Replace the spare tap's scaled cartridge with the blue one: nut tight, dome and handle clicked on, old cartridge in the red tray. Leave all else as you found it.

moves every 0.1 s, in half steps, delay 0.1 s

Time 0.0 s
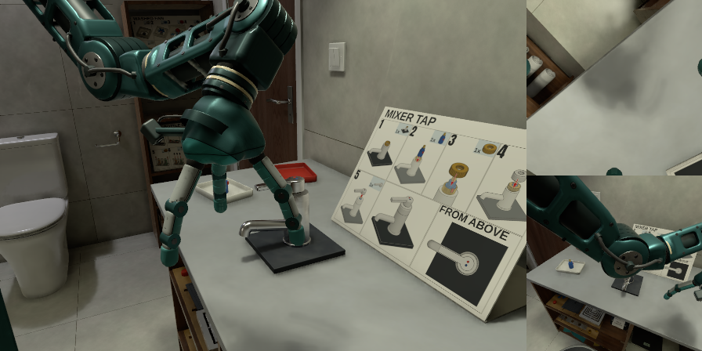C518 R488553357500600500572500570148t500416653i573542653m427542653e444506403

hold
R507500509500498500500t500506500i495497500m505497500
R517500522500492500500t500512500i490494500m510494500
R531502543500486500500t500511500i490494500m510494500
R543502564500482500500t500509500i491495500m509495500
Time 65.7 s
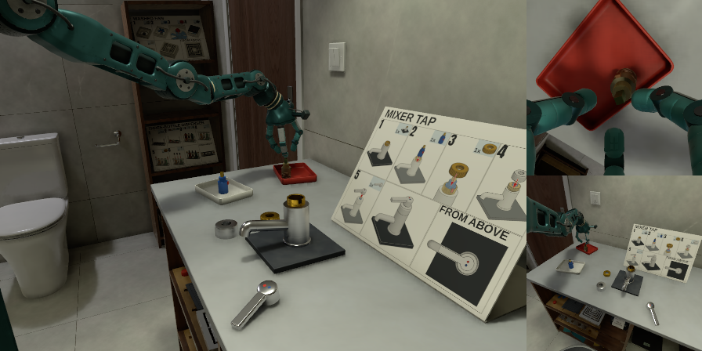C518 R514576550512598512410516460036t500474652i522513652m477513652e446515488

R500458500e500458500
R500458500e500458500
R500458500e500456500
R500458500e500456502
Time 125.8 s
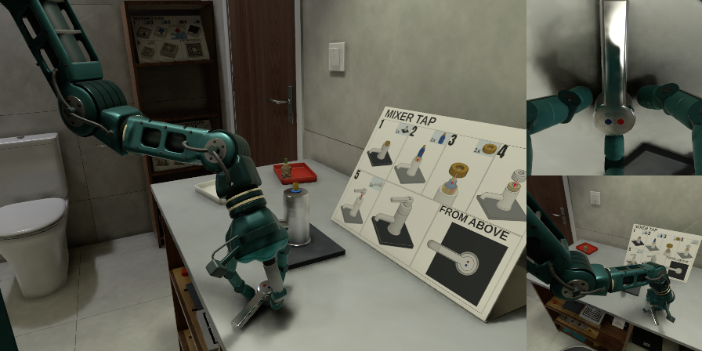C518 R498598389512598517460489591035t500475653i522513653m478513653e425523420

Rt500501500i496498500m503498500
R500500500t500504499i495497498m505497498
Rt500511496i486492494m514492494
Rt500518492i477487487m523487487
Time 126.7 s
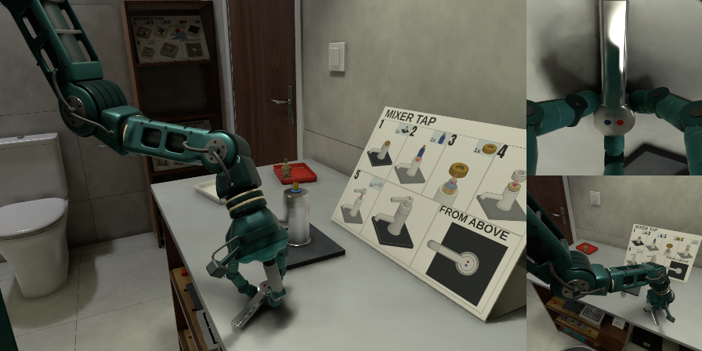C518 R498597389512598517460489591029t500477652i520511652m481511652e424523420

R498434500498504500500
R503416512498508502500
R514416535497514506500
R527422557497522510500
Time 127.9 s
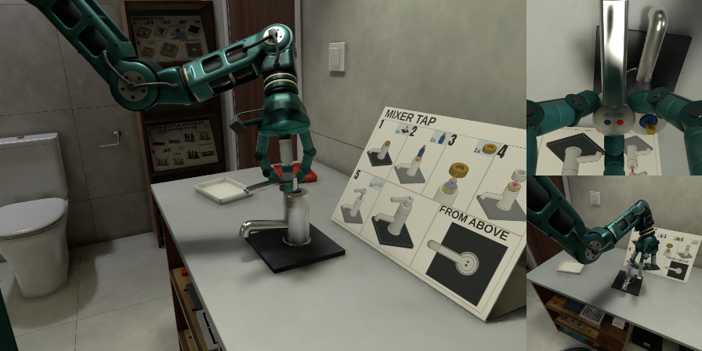C518 R511558426503600503505497600029t500477652i520511652m481511652e447511438

R516510557496512504500
R507516529
R501512510
R500502502500500500500
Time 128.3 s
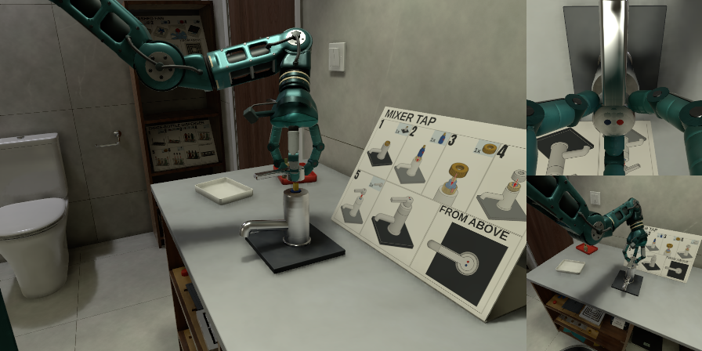C518 R514561436500600500513500599029t500477652i520511652m481511652e451507442

hold
hold
R500502500
R500504500500498500500
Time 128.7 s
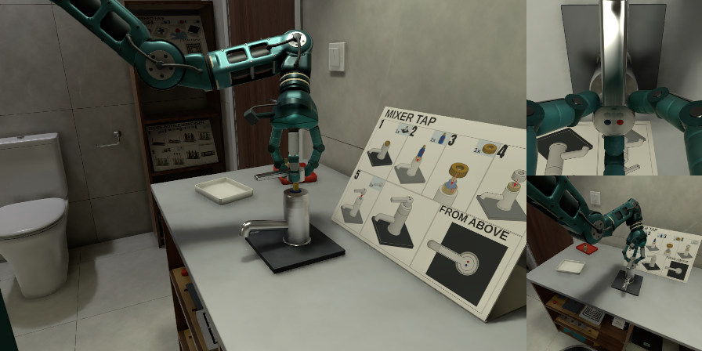C518 R514561436500600500513500599029t500477652i520511652m481511652e451506443

R500510500
R498516500
R498520500
R500522500
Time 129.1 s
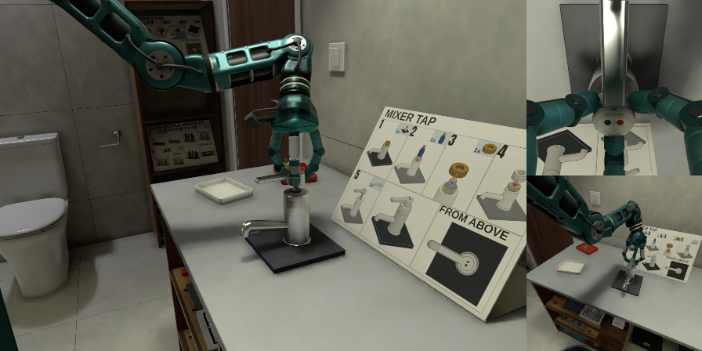C518 R514563436500600500512500599029t500477652i520511652m481511651e451507443

R502514502
hold
hold
R500506502t500518491i476487486m523487486
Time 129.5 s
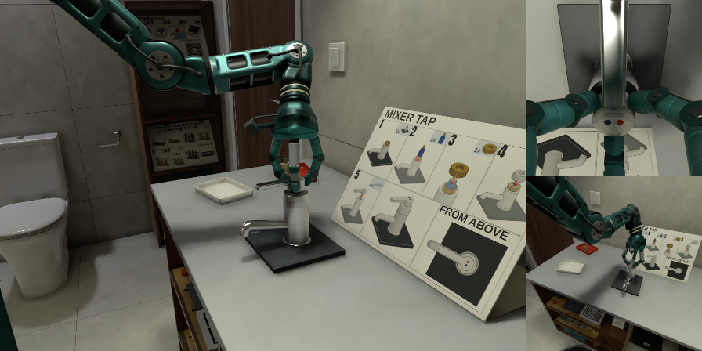C518 R514566436500600500512500599029t500477652i520511652m481511651e451507443

R500510502t500519490i475486484m524486485
R500514502t500520490i475486484m525486485
R500518502t500521490i473485483m526485484
R500522502t500523488i471484481m529484481
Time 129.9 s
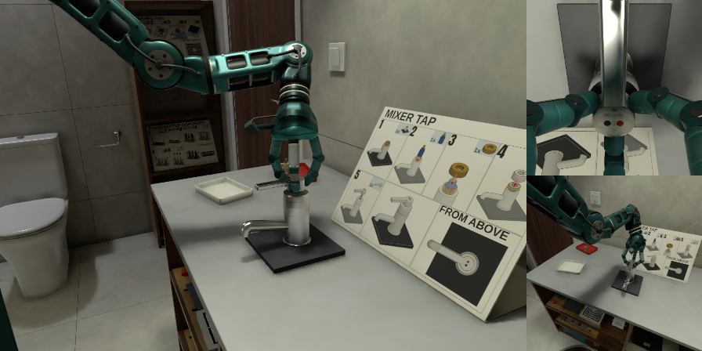C518 R514566436501600500512500599029t500477651i520511651m481511651e452506443

R500526502t500524487i469483479m530483479
R500526502t500525487
Rt500526486i468482478m531482478
Rt500527485i467481476m533481476
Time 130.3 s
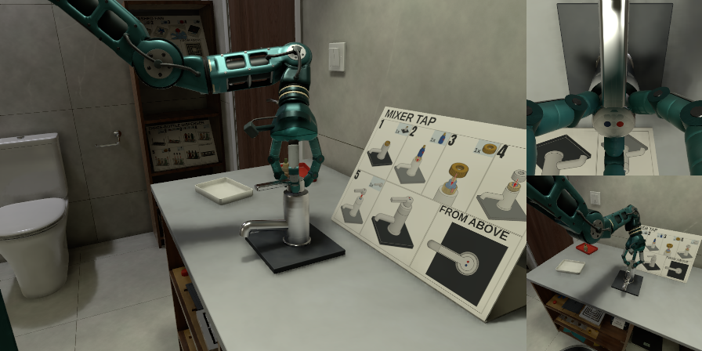C518 R514567436501600500512500599028t500477651i519511651m481511650e452506443

Rt500528485i466480476
Rt500521489i473484483m527485483
R502520502t500508497i490494496m510494496
R502514502t500499500i500500501m500500501
R500510502t500499500i501500500m499500500
R500504502t500499500i501500500m499501500
Rt500499499i501501499m499501499
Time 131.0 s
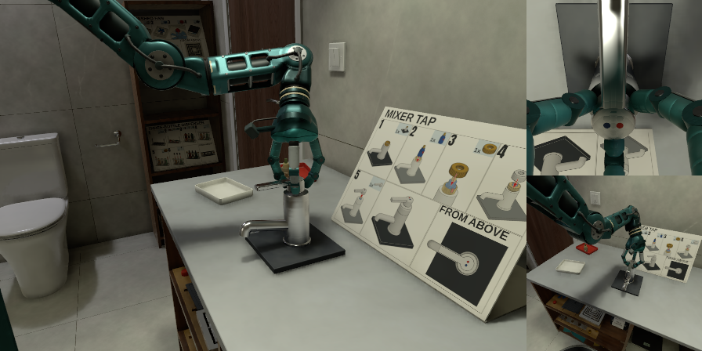C518 R514567436500600500512500599033t500474651i522512651m480512651e451507443

R500496500t500499500m498501500
R498480500t500491500i508505500m491505500
R498464500t500482501i513508501m486508501
R494450499500492500500t500480501i517510501m483510501
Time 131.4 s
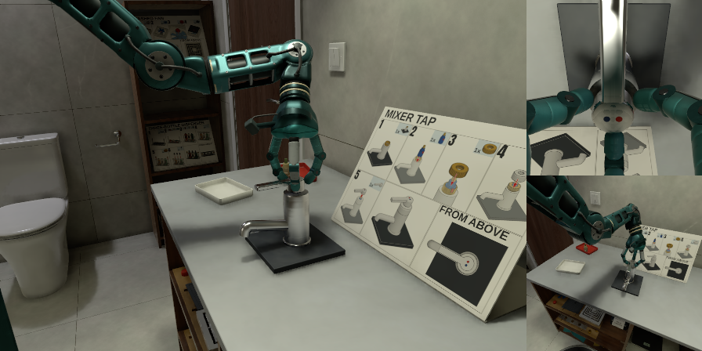C518 R514563436500600500512500599051t500465651i528516651m472516651e451507443

R486442500500482500500t500482501i517510501m482510501
R478450498500474500500
R472462499500468502500i507504500
R468468500500466502500m497502500
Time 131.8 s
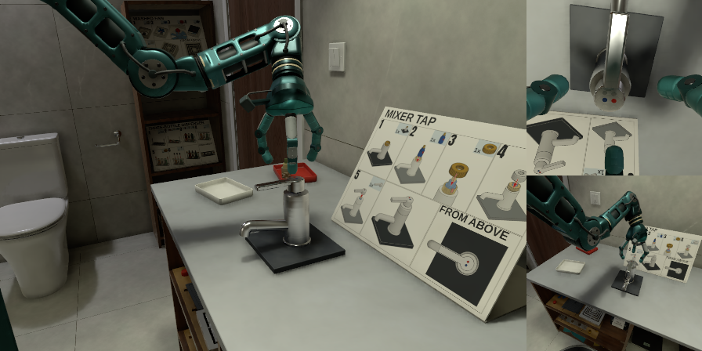C518 R509551436500600500490500599088t500447652i545526652m455526652e446511442

R470470497500466500500
R472470497500468500500
R472470499500468500500
R474472499500468500500
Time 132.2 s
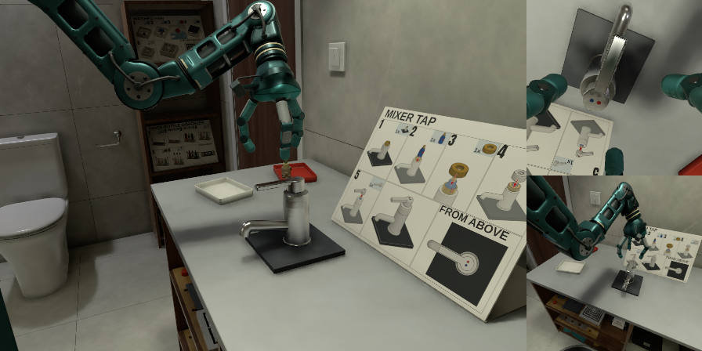C518 R503545436501600500469500595089t500447652i546526652m454526652e439516441

R476476499500470502500
R482482498500478502500
R488488499500486500500
R494494501
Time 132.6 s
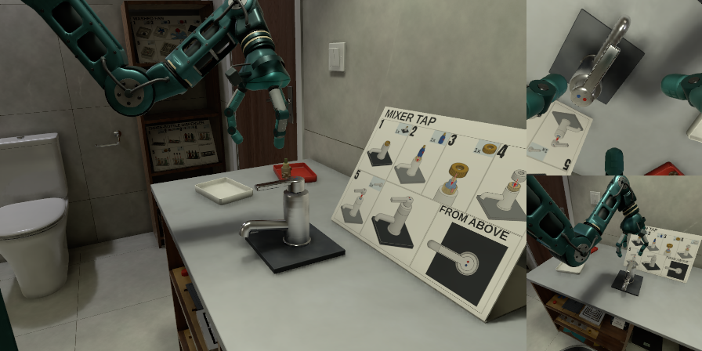C518 R499541435500600500452500588089t500447652i546526652m454526652e435518440

R498498500
hold
hold
hold
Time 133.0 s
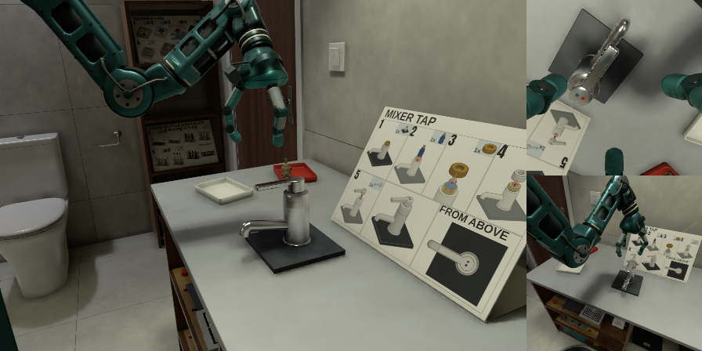C518 R499541435500600500452500588089t500447652i546526652m454526652e435518440

hold
hold
hold
hold
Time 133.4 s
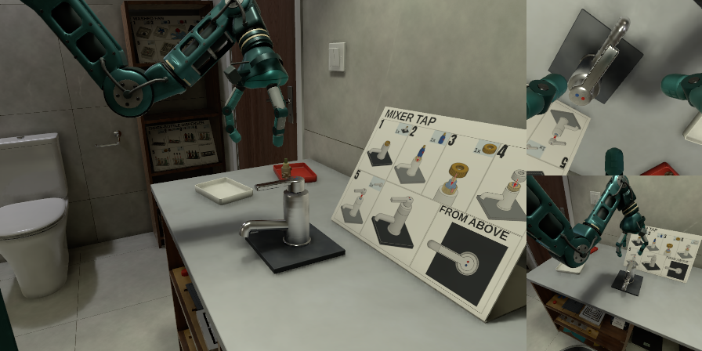C518 R499541435500600500452500588089t500447652i546526652m454526652e435518440

done
